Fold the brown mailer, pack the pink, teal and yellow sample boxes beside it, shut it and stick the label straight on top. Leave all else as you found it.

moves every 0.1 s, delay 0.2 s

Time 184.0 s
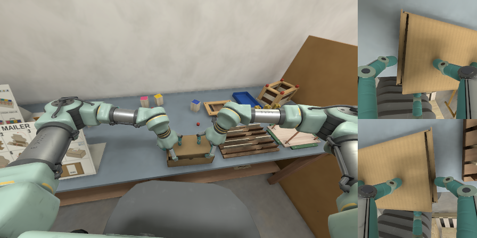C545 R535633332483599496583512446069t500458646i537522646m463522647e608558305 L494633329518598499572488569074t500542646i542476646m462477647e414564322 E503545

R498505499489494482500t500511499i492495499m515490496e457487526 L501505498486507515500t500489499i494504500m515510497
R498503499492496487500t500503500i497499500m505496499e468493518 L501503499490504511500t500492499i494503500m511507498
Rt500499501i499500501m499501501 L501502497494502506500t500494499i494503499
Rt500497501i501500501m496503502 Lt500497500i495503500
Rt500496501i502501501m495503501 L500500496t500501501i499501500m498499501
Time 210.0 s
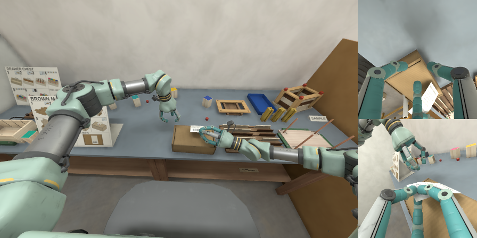C545 R530620348413505548532580550002t500491645i508504645m493505646e627579280 L490620372515598509508490599044t500530646i526485646m474485646e424556325 E503545

R502513498503499504500
R501512498498500504500
R500510497489500503500
R500507498482500502500
R499506498478500502500
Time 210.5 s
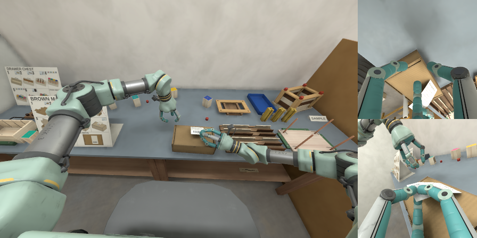C545 R531625347412502548528584547002t500491645i508504645m493506646e625583281 L490620372515598509508490599044t500530646i526485646m474485646e424556325 E503545

R499507498477500502500
R499507498476500502500
R499507499476500501500
R499506499477500501500
R499505499482500501500
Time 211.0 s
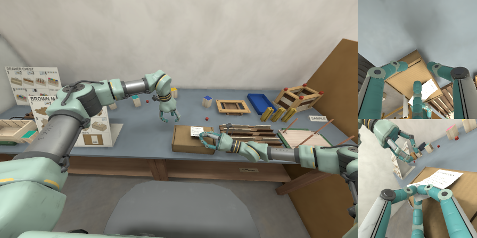C545 R531629347412514545525595519002t500491645i508504645m493506646e625577284 L490620372515598509508490599044t500530646i526485646m474485646e424556325 E503545

R499502499489500501500
hold
hold
hold
L503499499
